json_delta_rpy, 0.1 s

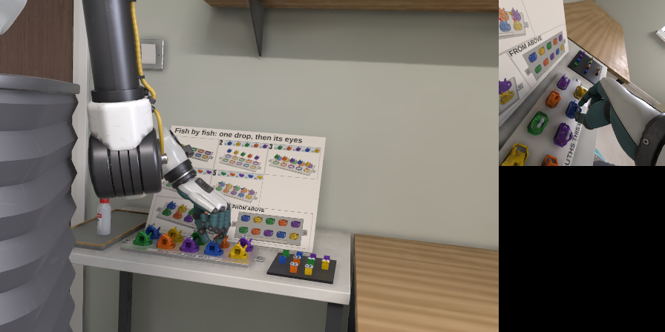R 327 -400 45, 9 -6 -99, -41 -91 2, 4, tips 15 33 124, 16 61 125, 6 44 71, -10 40 63, -22 40 57. Base. Camera -623 -263 336, 97 -21 -13, -21 -98 6

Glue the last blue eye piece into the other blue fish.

{"arm": {"grip": 0.00}}
